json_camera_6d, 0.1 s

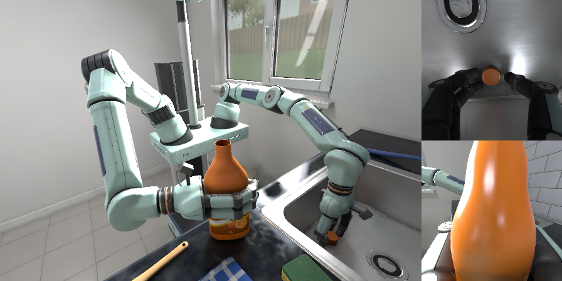R 94 112 439, 99 -12 8, 12 41 -91, 0, tips 0 -13 173, 15 5 174, -15 6 174. L 390 306 618, 9 92 39, -83 28 -49, 48, tips 0 38 176, 15 -35 178, -15 -30 178. Camera 1328, -7 -91 -42
{"right": {"position": [0.094, 0.112, 0.439], "rotation": [-0.074, -0.906, -0.416, 0.121, 0.406, -0.906], "gripper": 0.000, "thumb": [0.000, -0.013, 0.173], "index": [0.015, 0.005, 0.174], "middle": [-0.015, 0.006, 0.174]}, "left": {"position": [0.390, 0.306, 0.618], "rotation": [0.555, 0.278, -0.784, -0.827, 0.284, -0.485], "gripper": 0.048, "thumb": [0.000, 0.038, 0.176], "index": [0.015, -0.035, 0.178], "middle": [-0.015, -0.030, 0.178]}}

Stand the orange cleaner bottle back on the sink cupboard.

{"right": {"position": [0.094, 0.115, 0.442], "rotation": [-0.051, -0.909, -0.414, 0.118, 0.406, -0.906], "gripper": 0.000, "thumb": [0.000, 0.005, 0.165], "index": [0.015, -0.009, 0.167], "middle": [-0.015, -0.007, 0.169]}, "left": {"position": [0.390, 0.306, 0.618], "rotation": [0.555, 0.278, -0.784, -0.827, 0.284, -0.485], "gripper": 0.053, "thumb": [0.000, 0.039, 0.176], "index": [0.015, -0.037, 0.178], "middle": [-0.015, -0.036, 0.178]}}
